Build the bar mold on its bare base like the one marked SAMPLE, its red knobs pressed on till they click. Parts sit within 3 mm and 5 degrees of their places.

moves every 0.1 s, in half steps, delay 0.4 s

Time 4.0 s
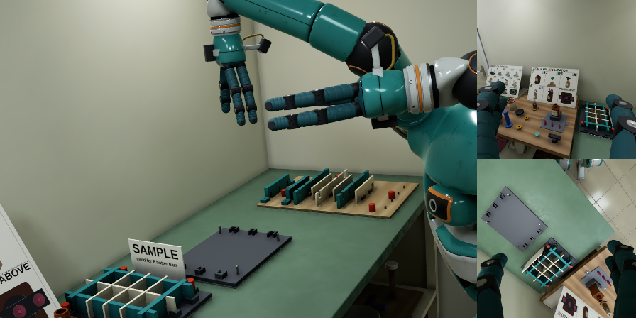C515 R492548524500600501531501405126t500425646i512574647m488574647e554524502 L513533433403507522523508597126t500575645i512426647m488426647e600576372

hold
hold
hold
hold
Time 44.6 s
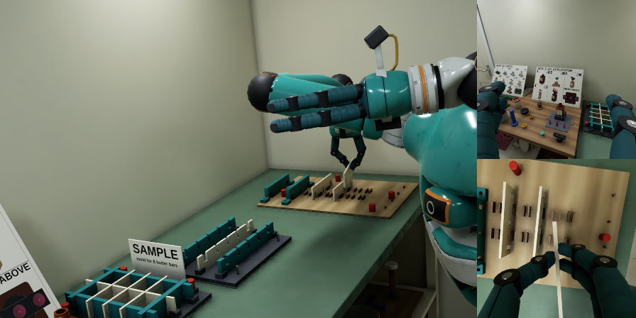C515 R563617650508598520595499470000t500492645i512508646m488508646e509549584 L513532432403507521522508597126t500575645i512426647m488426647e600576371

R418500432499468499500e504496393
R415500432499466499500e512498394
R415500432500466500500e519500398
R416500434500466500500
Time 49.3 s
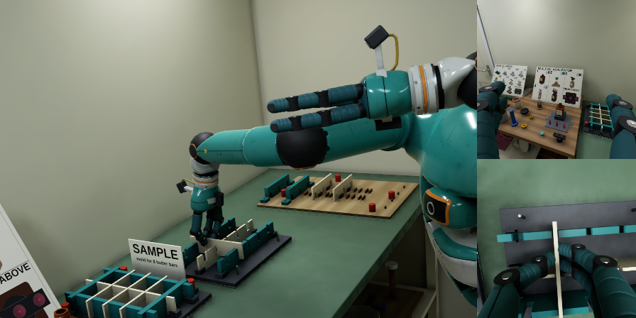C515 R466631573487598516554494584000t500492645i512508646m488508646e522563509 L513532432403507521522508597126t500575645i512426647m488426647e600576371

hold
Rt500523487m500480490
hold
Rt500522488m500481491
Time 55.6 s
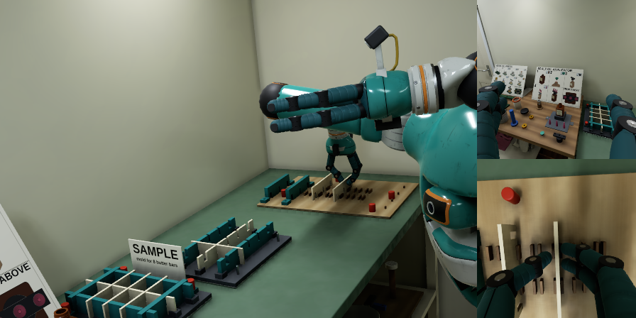C515 R566635674511598518586500449008t500487645i512512646m488512646e518558606 L513532432403507521522508597126t500575645i512426647m488426647e600576371

Rt500505498i500497499m500496498
Rt500514493i500490495m500489495
Rt500523487i500484491m500482491
Rt500523487i500483491m500481491
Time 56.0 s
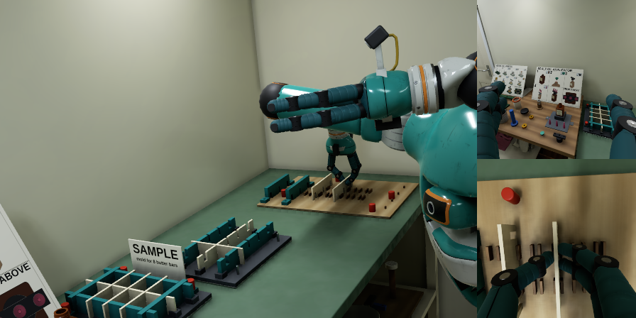C515 R566635674511598518586500449002t500490646i512509647m488509647e518558606 L513532432403507521522508597126t500575645i512426647m488426647e600576371

Rt500523487i500483491
hold
hold
R500476500
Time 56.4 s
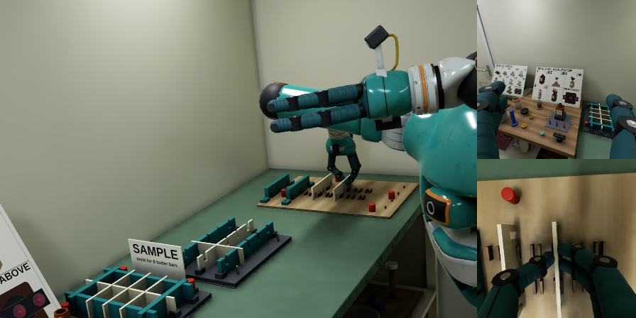C515 R566635674511598518586500449000t500491644i512507646m488508646e518558606 L513532432403507521522508597126t500575645i512426647m488426647e600576371

R499450499
R493428493
R486418483500496500500
R464440463499484499500
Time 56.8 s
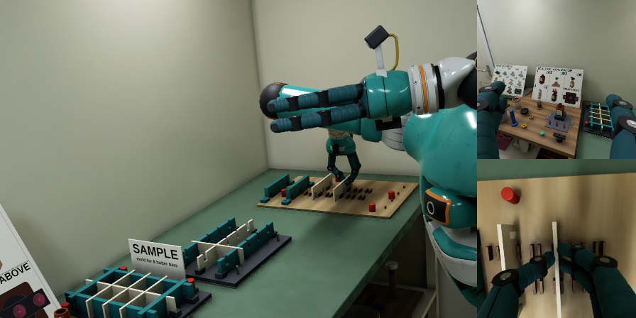C515 R567633674511598518586500449000t500491644i512507646m488508646e518558606 L513532432403507521522508597126t500575645i512426647m488426647e600576371

R440470441499472499500
R426490430499464499500
R425498425499464499500
R425502425500464500500
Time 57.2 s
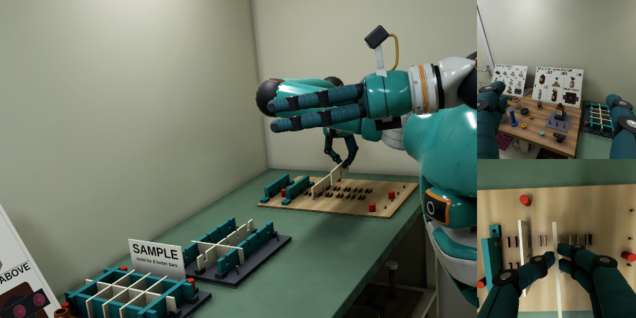C515 R562618670510598518589500454000t500492644i512507646m488508646e514555599 L513532432403507521522508597126t500575645i512426647m488426647e600576371

R426502427500464500500
R425500428499462499500
R423500427499462499500
R423500427499464499500
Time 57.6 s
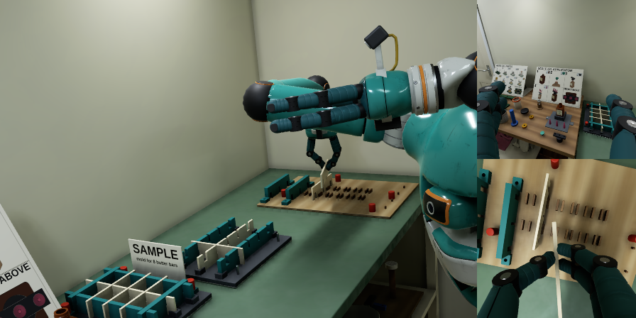C515 R546617654505598521598499479000t500492644i512507646m488508646e507553578 L513532432403507521522508597126t500575645i512426647m488426647e600576371

R426500427499464499500
R426500427499464499500
R425500428500464500500
R423500427500464500500
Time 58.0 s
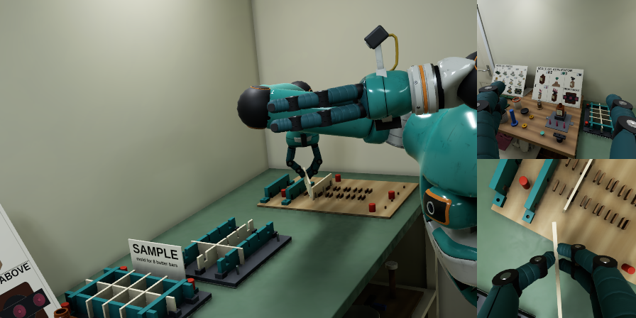C515 R530617639501598521600498506000t500492644i512507646m488508646e505553557 L513532432403507521522508597126t500575645i512426647m488426647e600576371

R426500427499464499500e525494425
R426500427499464499500
R425500428499464499500
R425500428500464500500
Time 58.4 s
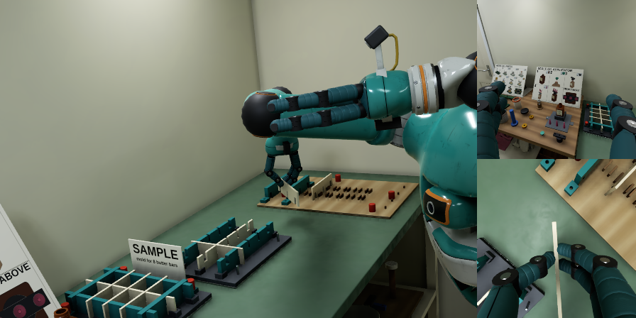C515 R514617623496598521594497533000t500492644i512507646m488508646e508554537 L513532432403507521522508597126t500575645i512426647m488426647e600576371

R425498428500464500500
R426500427499464499500
R426500427499464499500
R430500434499466501500
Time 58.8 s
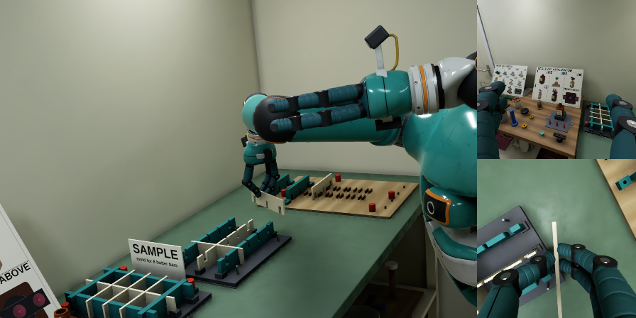C515 R498617607492598519582496557000t500492644i512507646m488508646e514554523 L513532432403507521522508597126t500575645i512426647m488426647e600576371

R437500441499468501500
R448506450500474500500e509500489
R461514460500482500500
R476520476
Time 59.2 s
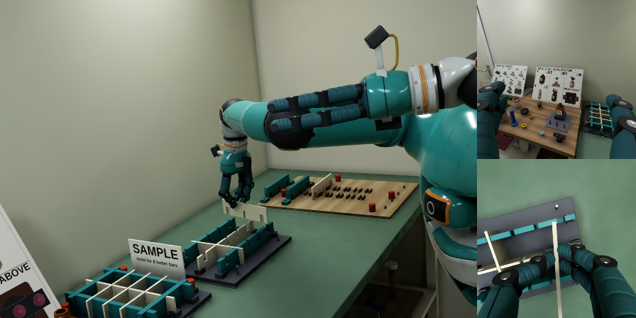C515 R482617592488598516564495576000t500492644i512507646m488508646e519556515 L513532432403507521522508597126t500575645i512426647m488426647e600576371

R487522490
R494514497
hold
R500500500
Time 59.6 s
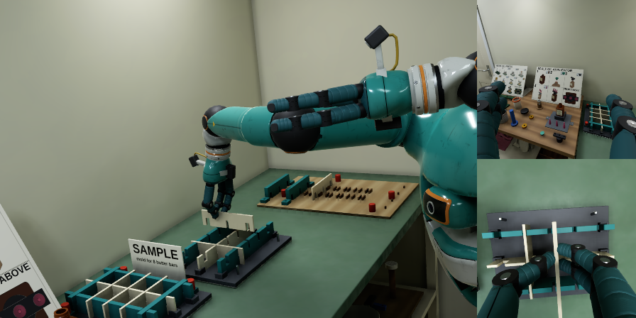C515 R473619583486598514553495585000t500492644i512507646m488508646e520557513 L513532432403507521522508597126t500575645i512426647m488426647e600576371

hold
R500502500
R500506500499500499500
R500508500497500497500
R500510500
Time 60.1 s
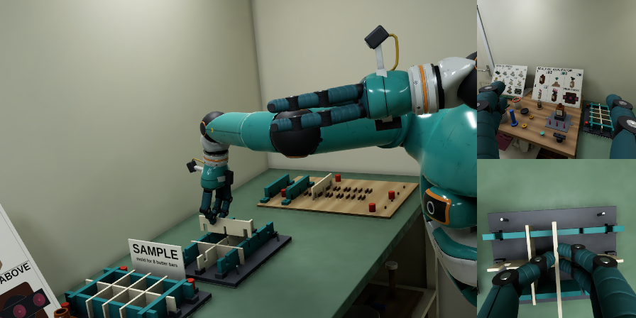C515 R472621583486598514553495585000t500492644i512507646m488508646e520558513 L513532432403507521522508597126t500575645i512426647m488426647e600576371

R500508500
R500508500
R500510500
R500512500
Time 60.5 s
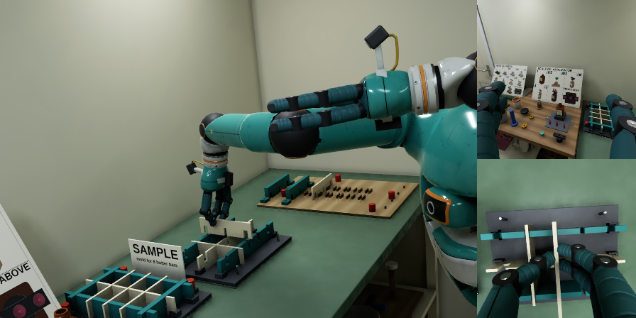C515 R472623583487598513553496585000t500492644i512507646m488508646e519559513 L513532432403507521522508597126t500575645i512426647m488426647e600576371

R500512500
R500512500
R500512500
R500512500
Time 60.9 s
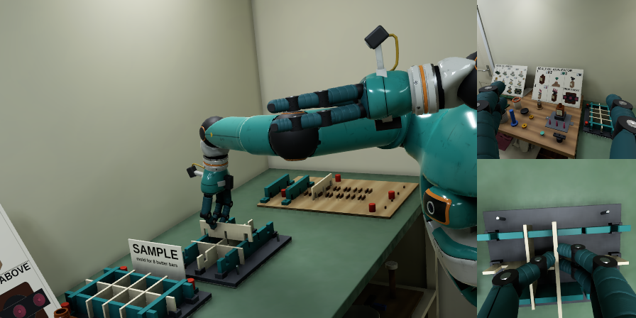C515 R472625583487598513553496585000t500492644i512507646m488508646e519560513 L513532432403507521522508597126t500575645i512426647m488426647e600576371

R500510500
R500510500
R500512500
R500512500
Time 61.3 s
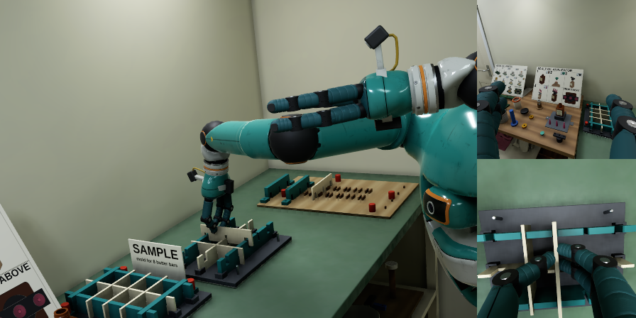C515 R472628583487598513553496585000t500492644i512507646m488508646e519562514 L513532432403507521522508597126t500575645i512426647m488426647e600576371

R500512500
R500512500
R500512500
R500510500
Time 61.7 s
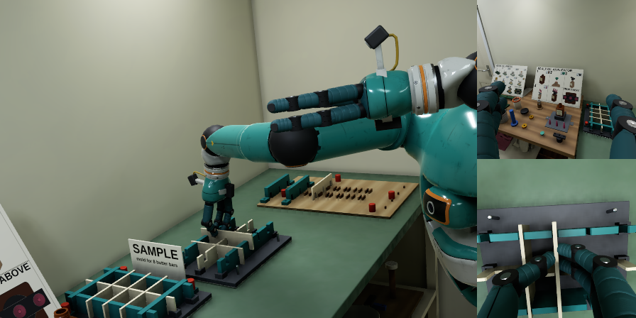C515 R472630583487598513553496585000t500492644i512508646m488508646e519563514 L513532432403507521522508597126t500575645i512426647m488426647e600576371

R500510500
R500510500
Rt500522488i500482491
hold
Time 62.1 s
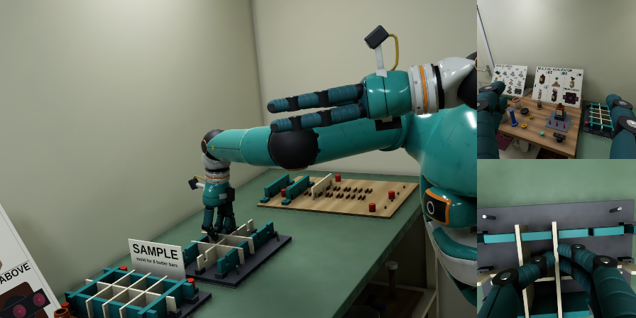C515 R472633583487598513553496585000t500492644i512507646m488508646e519565514 L513532432403507521522508597126t500575645i512426647m488426647e600576371

hold
Rt500512494i500490495m500489495
R500504500t500501500i500499500m500499500
Rt500499500i500501500m500501500
R500506500t500498500i500502500m500502500
Rt500497500i500503500m500503500
R500502500
hold
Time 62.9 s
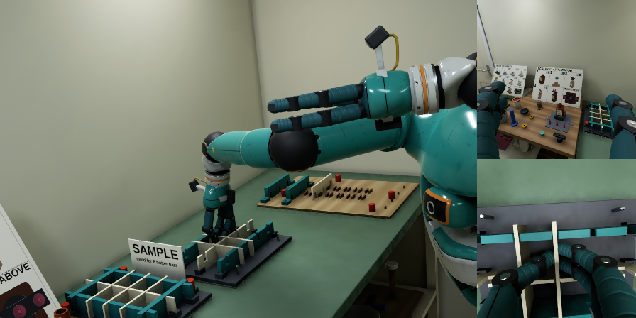C515 R472634583487598513553496585002t500490645i512509646m488509647e519565514 L513532432403507521522508597126t500575645i512426647m488426647e600576371

R500494500t500499500i500502500m500502500
R500474500t500498500i500502500m500502500
R503452503500502500500
R517438520500506503500
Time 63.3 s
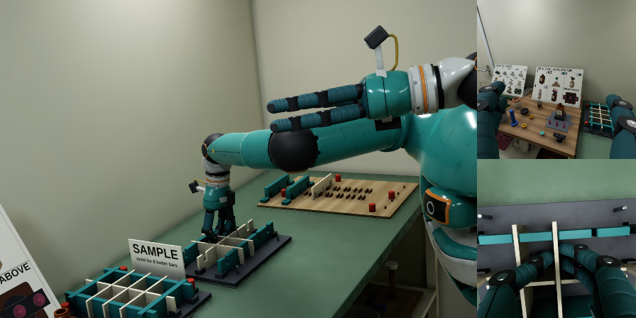C515 R472634583487598513553496585007t500487645i512511646m488512647e519566514 L513532432403507521522508597126t500575645i512426647m488426647e600576371

R532438542497512506500i500501500m500501500e496454515
R549460562496522510500e490458524
R560486576496532513500
R565500579496534513500
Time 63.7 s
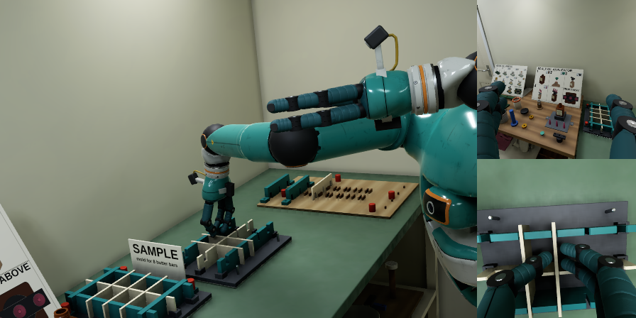C515 R474626585486598514555496584011t500485645i512513646m488513647e519561514 L513532432403507521522508597126t500575645i512426647m488426647e600576371

R565500582494534514500
R565502582494534514500
R567502583496536513500
R568500582497536511500e475484572
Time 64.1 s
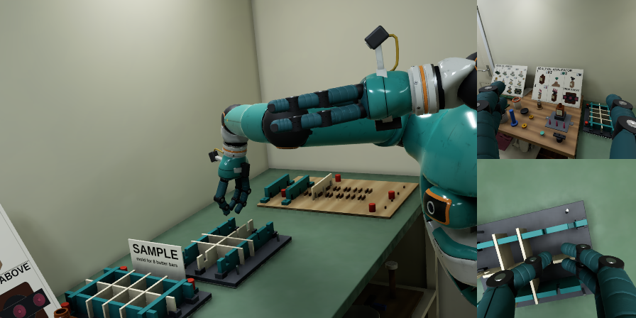C515 R485620599480597513571504571011t500485645i512514646m488514647e516554521 L513532432403507521522508597126t500575645i512426647m488426647e600576371

R567500583498536510500
R567500583497536506500
R568502585499536501500
R568500585499538501500
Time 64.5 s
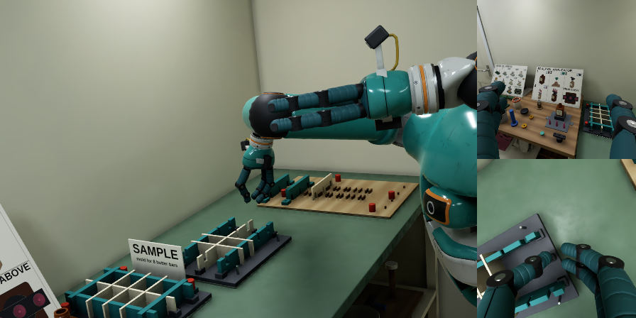C515 R500620617474595516585515550011t500485645i512514646m488514647e510551535 L513532432403507521522508597126t500575645i512426647m488426647e600576371

R567500583499538501500e492500586
R565500582499538499500e499498588
R564500580499538496500
R558498577499536493500
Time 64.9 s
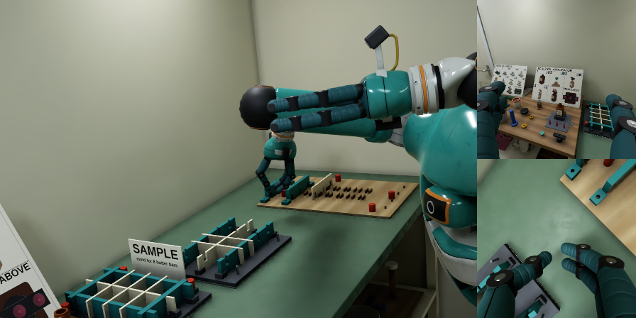C515 R514620635476595521595518524011t500485645i512514646m488514647e506551554 L513532432403507521522508597126t500575645i512426647m488426647e600576371

R555500572496534490500
R554498570495536489500
R555498572495536489500
R555500572495536489500
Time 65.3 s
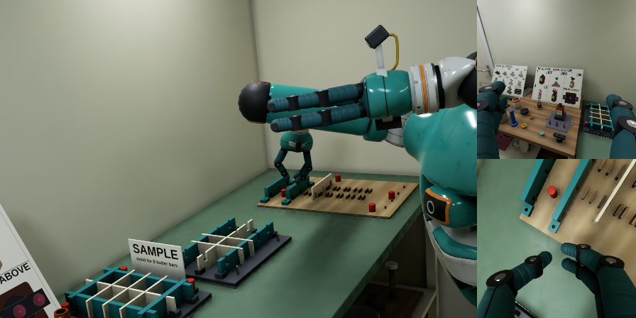C515 R528620652485596525599516497011t500485645i512514646m488514647e506552572 L513532432403507521522508597126t500575645i512426647m488426647e600576371

R554502570496536490500
R550504566496532490500
R546508559497528491500
R535522547497520494500
